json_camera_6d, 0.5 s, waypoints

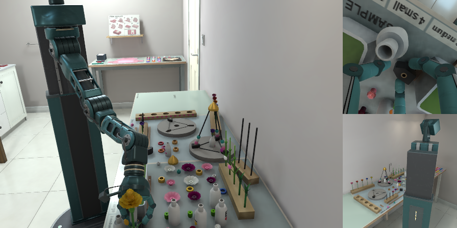R -106 329 792, 1 97 26, -3 -26 97, 36, tips 0 -26 152, 23 13 152, -23 13 152. Base. Camera 620, -3 -93 -36
{"arm": {"position": [-0.106, 0.329, 0.792], "rotation": [-1.000, 0.018, -0.023, -0.027, -0.260, 0.965], "gripper": 0.036, "thumb": [0.000, -0.026, 0.152], "index": [0.023, 0.013, 0.152], "middle": [-0.023, 0.013, 0.152]}, "base": [0.000, 0.000, 0.000]}

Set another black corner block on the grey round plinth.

{"arm": {"position": [-0.106, 0.330, 0.791], "rotation": [-1.000, 0.019, -0.023, -0.027, -0.257, 0.966], "gripper": 0.022, "thumb": [0.000, -0.019, 0.152], "index": [0.016, 0.009, 0.152], "middle": [-0.017, 0.010, 0.152]}, "base": [0.000, 0.000, 0.000]}
